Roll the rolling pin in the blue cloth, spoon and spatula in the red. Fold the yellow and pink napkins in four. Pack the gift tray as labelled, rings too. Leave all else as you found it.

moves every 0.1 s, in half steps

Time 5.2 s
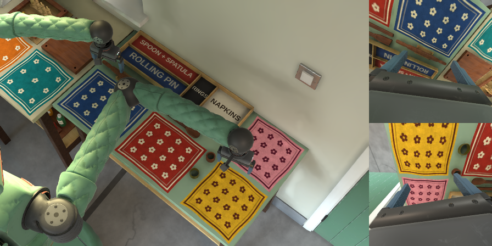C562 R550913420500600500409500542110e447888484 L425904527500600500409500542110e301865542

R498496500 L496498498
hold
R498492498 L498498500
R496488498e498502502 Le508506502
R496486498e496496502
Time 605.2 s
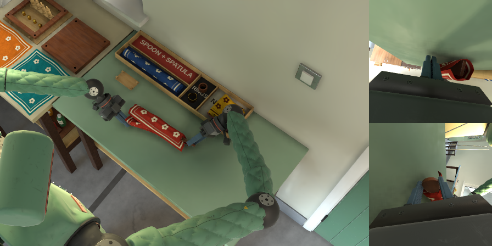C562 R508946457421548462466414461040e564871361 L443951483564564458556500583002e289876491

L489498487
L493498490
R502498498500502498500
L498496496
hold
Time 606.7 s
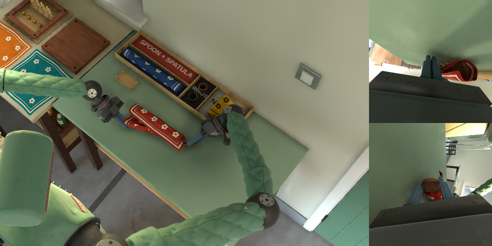C562 R508946457421548463466414462039e564871360 L442951481564564457556500583002e287876490

hold
hold
hold
hold
hold
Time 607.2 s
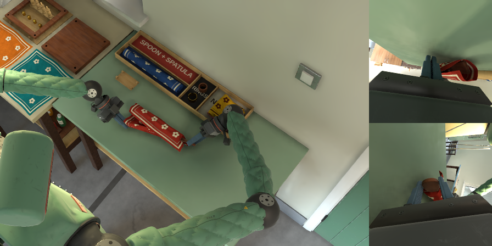C562 R508946457421548463466414462039e564871360 L442951481564564457556500583002e287876490

hold
hold
hold
hold
hold
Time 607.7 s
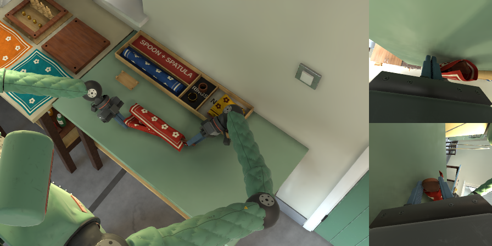C562 R508946457421548463466414462039e564871360 L442951481564564457556500583002e287876490

hold
hold
hold
hold
hold
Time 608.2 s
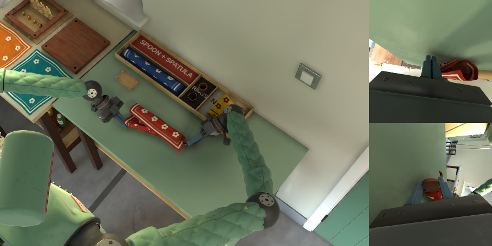C562 R508946457421548463466414462039e564871360 L442951481564564457556500583002e287876490

hold
hold
hold
hold
hold
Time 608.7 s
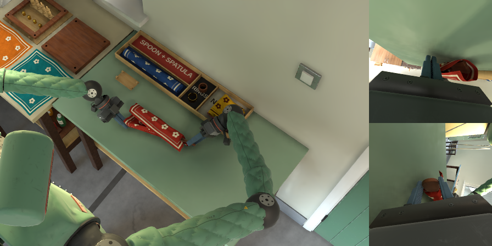C562 R508946457421548463466414462039e564871360 L442951481564564457556500583002e287876490

hold
hold
hold
hold
L500496498498498500500
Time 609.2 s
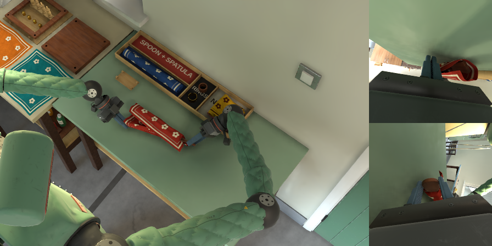C562 R508946457421548463466414462039e564871360 L442951481564564457555500583002e287876490

L500496498492490506500
L500496498483482511500e510498507
L500494498479478515500
L500494498479476515500
L502494498479476513500
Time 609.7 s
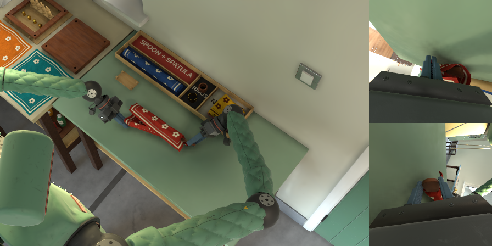C562 R508946457421548463466414462039e564871360 L442951481565564459538520590002e288874491

L502494500479476513500
L500496500479476515500
L500496498479476515500
L500494498479476513500
L502494498479476513500
